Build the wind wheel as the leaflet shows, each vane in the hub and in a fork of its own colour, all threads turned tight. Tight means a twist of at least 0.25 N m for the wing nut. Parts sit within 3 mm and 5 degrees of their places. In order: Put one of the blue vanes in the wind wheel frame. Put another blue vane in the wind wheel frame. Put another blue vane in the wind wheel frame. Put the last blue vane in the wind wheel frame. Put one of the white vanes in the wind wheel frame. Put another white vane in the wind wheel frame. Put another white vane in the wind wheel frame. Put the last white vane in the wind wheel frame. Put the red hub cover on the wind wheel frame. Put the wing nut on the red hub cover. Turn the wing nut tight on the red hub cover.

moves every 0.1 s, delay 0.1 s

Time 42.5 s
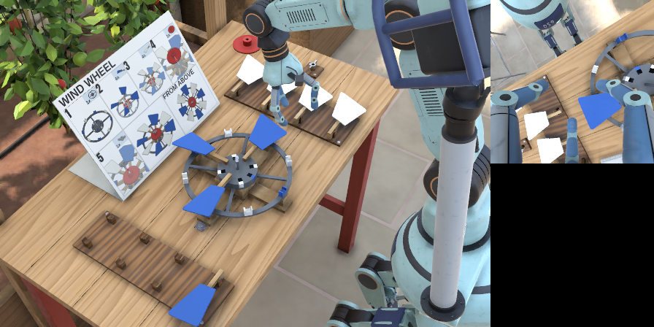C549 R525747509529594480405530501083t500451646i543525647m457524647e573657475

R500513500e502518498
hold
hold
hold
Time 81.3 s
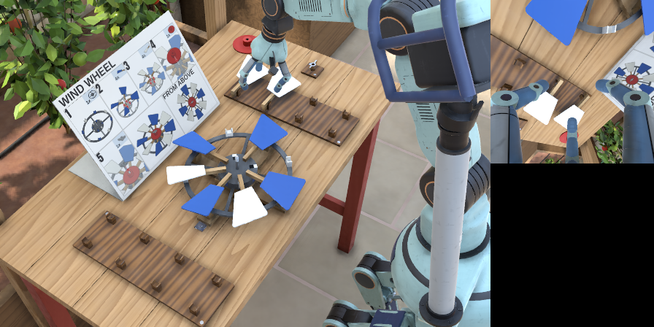C549 R507753547480598506415479549082t500451647i543524647m458524647e574664482

R537517544501535509500
R529526538501530508500
R520535531500522507500
R510537521500514504500
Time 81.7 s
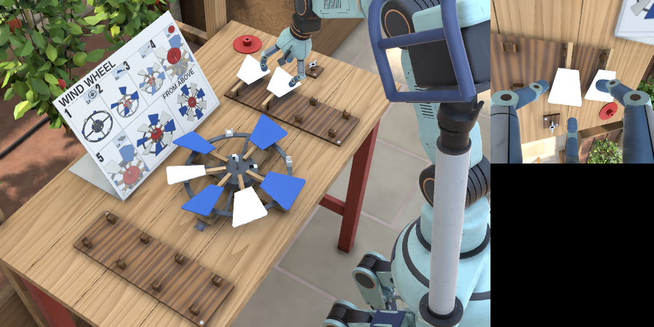C549 R522764567472594518455470584082t500451647i543524647m458524647e578665488

R502534511
R497525504501501501500
R497515501
R499507500
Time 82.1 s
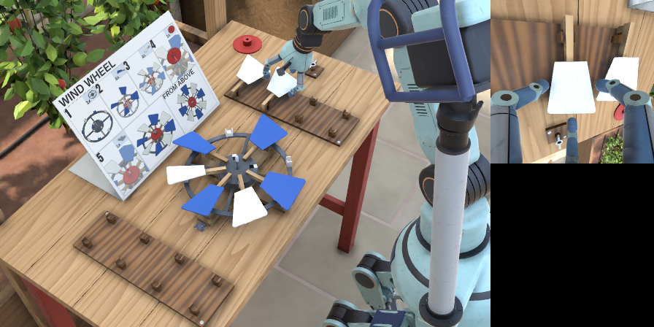C549 R522775570471594520460469586082t500451647i543524647m458524647e575669494

R499502500
hold
hold
hold
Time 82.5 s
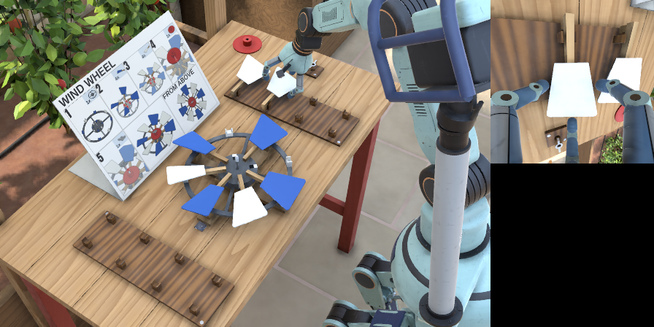C549 R522776570471594520460469586082t500451647i543524647m458524647e575669494

hold
hold
hold
R500500499500500499500t500505500i496498500m504498500
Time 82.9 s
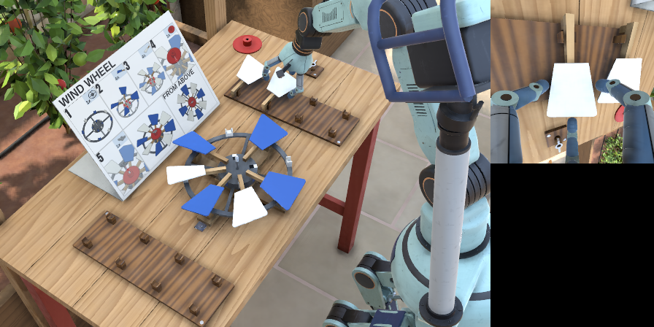C549 R522776570471594520460469586082t500451647i543524647m458524647e575669494

R500500498501500498500
Rt500505500i496498500m504498500
Rt500505500i495498500m504497500
Ri495498500m504497500
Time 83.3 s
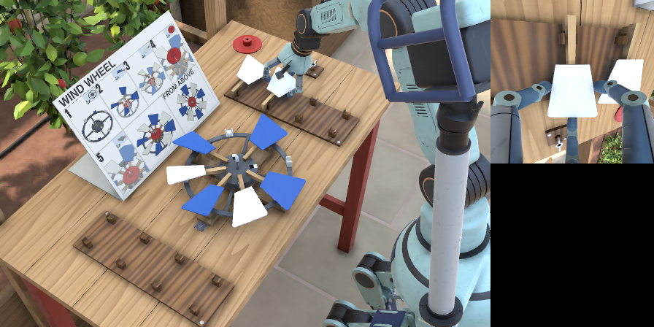C549 R522776569473594521459469586073t500456647i539522647m461522647e575669493

Ri496498499m504498499
Rt500504499i494496499m506497499
Ri495496499
R500498500
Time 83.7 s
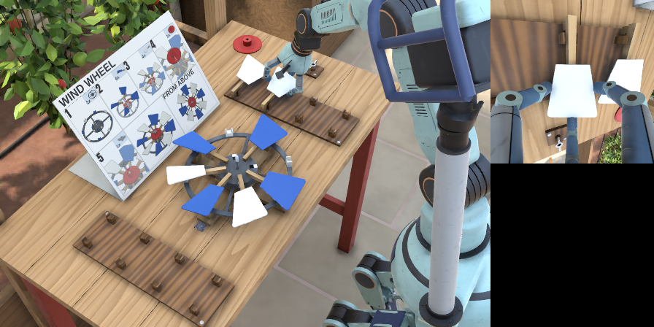C549 R522776569473594521459469586070t500458647i537522647m463521647e575669493

R500497500
R500495500
R500492500
R500481500
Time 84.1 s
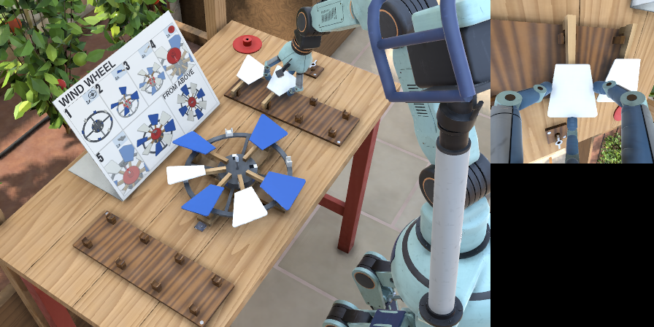C549 R522774569473594521459469586070t500458647i538522647m463521647e576668492

R500470500
R500463497499501500500
R499460490499503499500
R499465475499507499500
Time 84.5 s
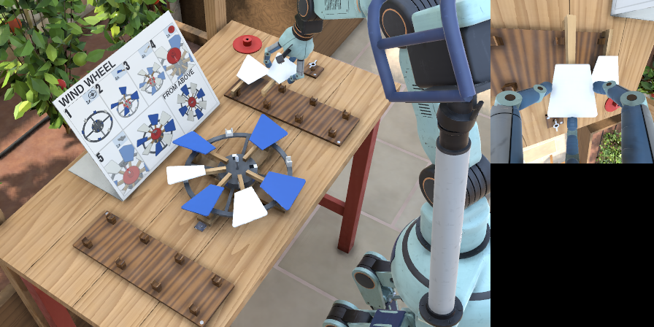C549 R522758568474594521461470587070t500458647i538522647m463521647e579663486

R500473460499511499500
R500483447499515499500
R500492439498518499500
R500495436499519500500
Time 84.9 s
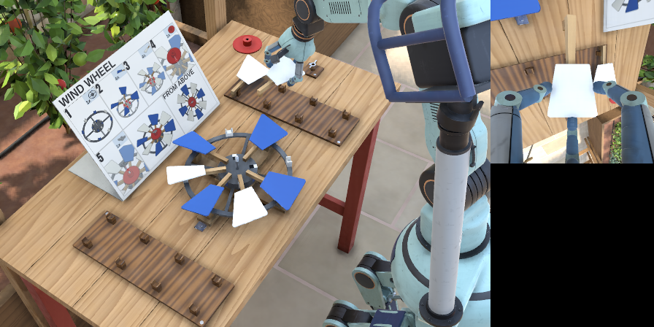C549 R522750546480595525481471594070t500458647i538522647m463521647e587656469

R500496435499519500500
R500496434499519500500
R500497436499518500500
R500499437499518500500
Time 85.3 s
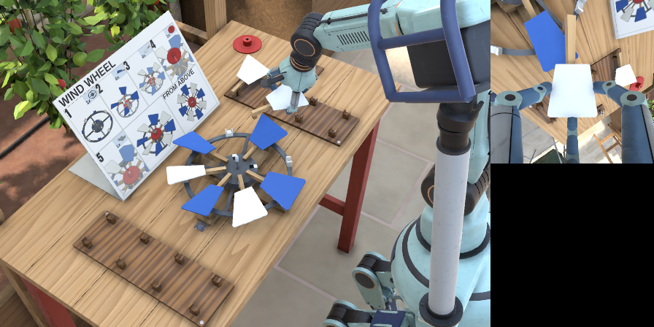C549 R523748521487594530505470595070t500458647i538522647m463521647e596652459

R500503438500518500500
R500514445500516500500
R500525456500513501500
R499532473499508500500
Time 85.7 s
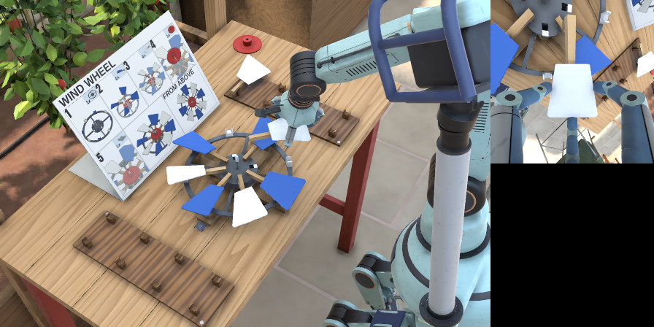C549 R524753494494594535531468590070t500458647i538522647m463521647e602652459

R500532487
R500523496499501500500
R500512499
R500505500
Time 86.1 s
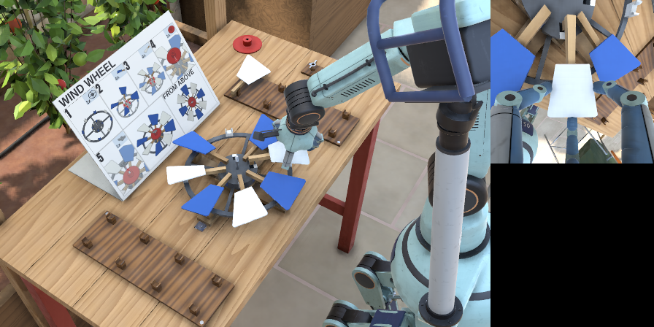C549 R524763491496594534534469589070t500458647i538522647m463521647e596652460

hold
hold
hold
Ri495496499m504497499
